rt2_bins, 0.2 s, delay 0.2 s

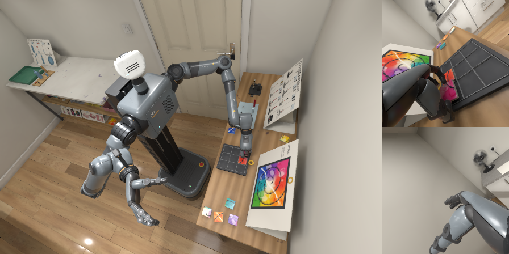R 460 -399 564, 96 28 -3, 28 -96 -7, 96, tips 17 -13 122, 29 106 123, 6 107 125, -18 107 121. L 563 119 30, 18 -1 -98, -31 95 -7, 26, tips 17 -18 108, 26 -74 109, 6 -45 64, -13 -42 56. Base. Camera 709 -417 1120, -42 42 -81, 85 49 -19

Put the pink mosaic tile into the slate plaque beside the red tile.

0 128 128 128 128 128 128 0 128 128 128 128 128 128 128 128 128 128 128 128 128 128 125 128 128 128 227 128 130 129 127 127 128 128 128 128 128 127 128 128 128 128
